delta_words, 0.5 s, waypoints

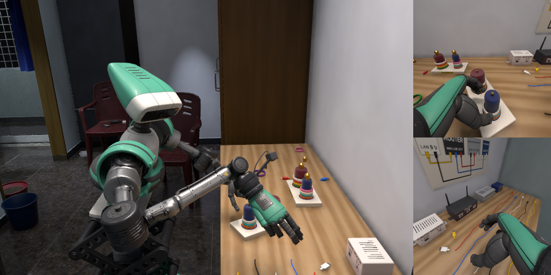R 204 551 779, 47 87 17, 33 1 -95, 65, tips 14 7 124, 24 86 126, 7 87 125, -10 40 66, -21 39 59. L 118 649 1080, 24 83 -50, -94 8 -33, 54, tips 17 -14 124, 24 -80 125, 6 -84 126, -9 -42 58, -21 -41 53. Base. Camera 742, -1 33 94, 100 4 0

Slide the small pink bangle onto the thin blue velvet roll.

R right 20 up 12 near 31 cw 3 open 1t500500501i500500500m500500500r500500499l500500500 L left 1 up 85 away 4 tipaway 0 open 12t499507500i499493500m501497499r499500506l500501505 B500500500
